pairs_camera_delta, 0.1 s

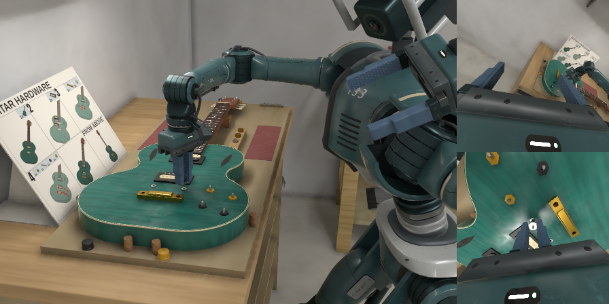R -103 59 1171, -1 92 39, -60 31 -74, 16. L 182 -64 673, -89 39 25, -3 -61 80, 110. Base. Camera 616, 1 -92 -39

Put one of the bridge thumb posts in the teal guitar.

R: position x=+1 y=+4 z=+1 rotation rx=+0.2 ry=+0.2 rz=-0.4 grip=-16 | L: position x=+0 y=+0 z=+0 | base forward=+0 left=+0 turn_left=+0.0
